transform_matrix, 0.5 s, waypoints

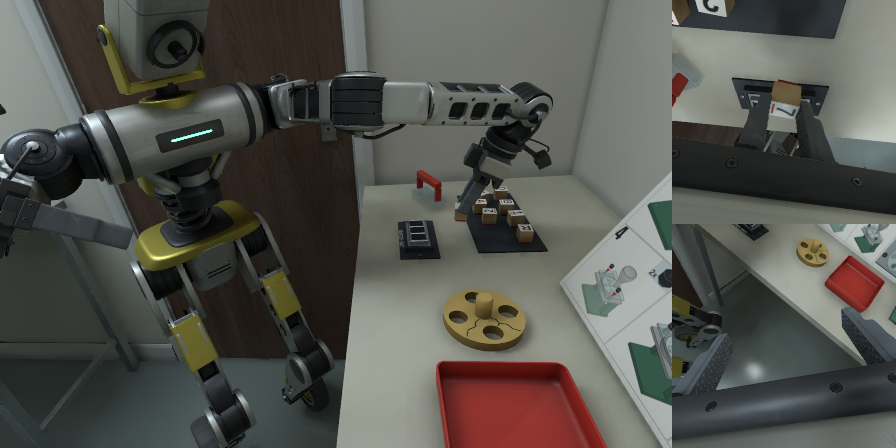R 370 -183 270, 19 77 -61, 93 6 36, 110. L 405 400 91, -35 -24 -91, 58 -82 0, 27. Camera 802 -188 452, -72 49 -49, 61 78 -11
right matrix: -0.315 0.930 0.191 0.370 0.635 0.057 0.770 -0.183 0.705 0.364 -0.609 0.270; gripper: 0.110
left matrix: 0.739 0.578 -0.345 0.405 0.524 -0.816 -0.244 0.400 -0.423 -0.001 -0.906 0.091; gripper: 0.027

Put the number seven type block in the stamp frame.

right matrix: -0.314 0.930 0.191 0.370 0.636 0.056 0.770 -0.183 0.705 0.363 -0.609 0.270
left matrix: 0.498 0.835 -0.232 0.393 0.758 -0.550 -0.352 0.386 -0.422 -0.001 -0.907 0.091; gripper: 0.018
